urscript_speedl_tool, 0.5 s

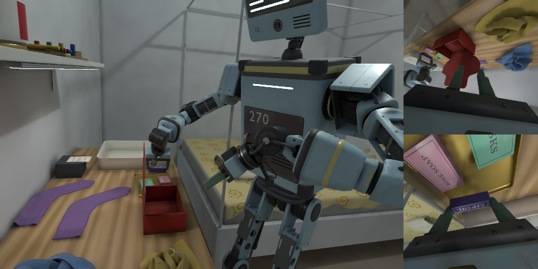R -185 461 1145, -9 87 49, -99 0 -17, 84. L 49 285 627, -63 71 33, -46 0 -89, 32. Base. Camera 523, 2 24 97, 100 -7 0

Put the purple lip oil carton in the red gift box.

speedl(in_tool([0.028, -0.013, -0.127, -0.36, 0.00, -0.65]), a=5) # right
rq_move(66) # right
speedl(in_tool([0.000, 0.000, 0.000, 0.00, 0.00, 0.00]), a=5) # left
rq_move(181) # left
set_base([0.000, 0.000, 0.000])
